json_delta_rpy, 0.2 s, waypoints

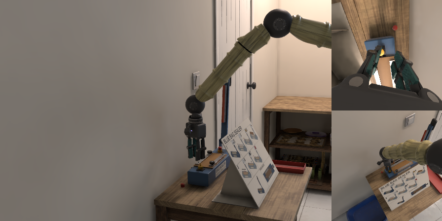R 818 -603 135, -1 -1 -100, 38 -92 1, 36. Base. Camera 1432 1053 691, -27 -94 -19, -96 28 -3

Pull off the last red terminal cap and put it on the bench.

{"arm": {"position": {"x": -30.4, "y": -28.0, "z": 1.2}, "rotation": {"roll": 0.1, "pitch": 1.1, "yaw": 2.5}}}
